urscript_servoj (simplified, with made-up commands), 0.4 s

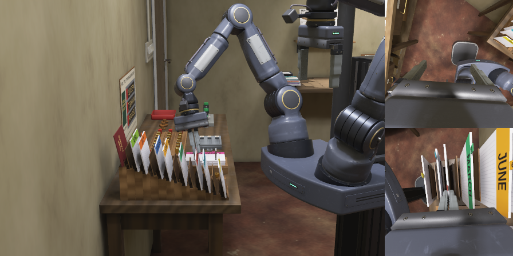R joints 3 23 -2 112 5 47 -73, 408 -175 139, -2 39 -92, 90 -39 -19, 3. L joints 19 -10 18 84 -17 105 -6, 303 327 443, 0 0 -100, 0 -100 0, 110. Torso joints 567. Base. Camera 981 1258 619, -35 -90 -25, -93 37 -1
right: servoj([0.0569, 0.3956, -0.0344, 1.9517, 0.0793, 0.8222, -1.2708])
right: rq_move(249)
left: servoj([0.3300, -0.1832, 0.3164, 1.4673, -0.3033, 1.8316, -0.0998])
left: rq_move(0)
set_torso([0.567])
set_base([0.000, 0.000, 0.0000])

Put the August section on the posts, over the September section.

right: servoj([0.2965, 0.2093, -0.0069, 1.9205, 0.3085, 1.0311, -1.5892])
right: rq_move(255)
left: servoj([0.3301, -0.1844, 0.3159, 1.4678, -0.3030, 1.8316, -0.1004])
set_base([0.000, 0.000, 0.0001])
